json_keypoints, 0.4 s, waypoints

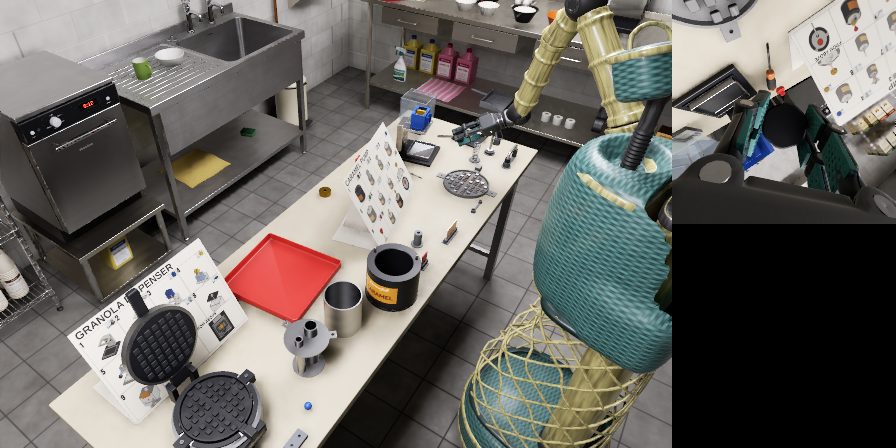R 717 -232 1014, 66 56 -50, -4 69 72, 43. Base. Camera -279 1267 2077, 57 -49 -66, -66 -75 -1
{"arm": {"points": [638.5, -299.7, 1073.7, 718.7, -253.7, 991.1, 715.9, -210.3, 1036.4]}, "base": [0.0, 0.0, 0.000]}

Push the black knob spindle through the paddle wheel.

{"arm": {"points": [710.1, -376.3, 1047.1, 808.5, -329.7, 990.0, 790.2, -288.1, 1017.1]}}
